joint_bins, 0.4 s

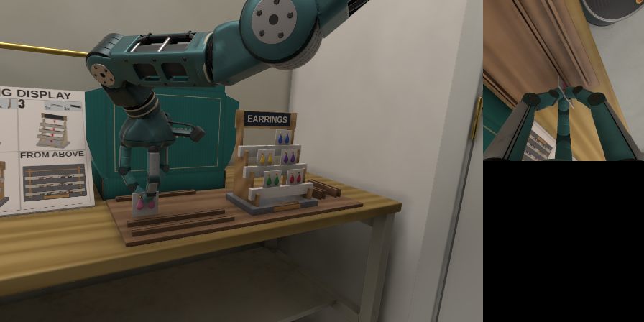R joints -45 40 48 -41 -93 -80, 493 302 73, 5 0 -100, -58 81 -2, 1, tips 0 -8 153, 9 5 153, -7 4 152. Torso joints 748. Base. Camera -99 390 254, 89 -42 -19, -42 -90 6

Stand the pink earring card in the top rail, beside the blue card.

131 121 154 127 116 114 0 128 128 128 128 128 128 128 128 128 128 128 128 128
